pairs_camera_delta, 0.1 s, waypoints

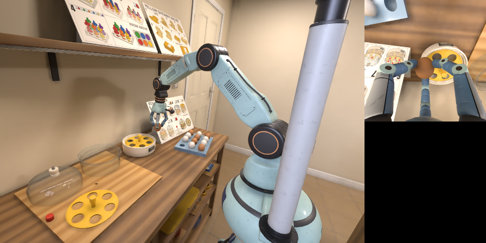R -150 23 1016, -14 92 37, -84 8 -53, 35, tips 0 -27 146, 22 12 146, -22 13 146. Base. Camera 540, 8 -94 -34

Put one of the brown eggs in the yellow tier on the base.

position x=-52 y=+0 z=-9 rotation rx=+0.1 ry=+0.1 rz=+0.4 grip=-14 thumb thumb_x=+0 thumb_y=+10 thumb_z=-3 index index_x=-12 index_y=-7 index_z=-5 middle middle_x=+14 middle_y=-8 middle_z=-6 | base forward=+0 left=+1 turn_left=+0.0
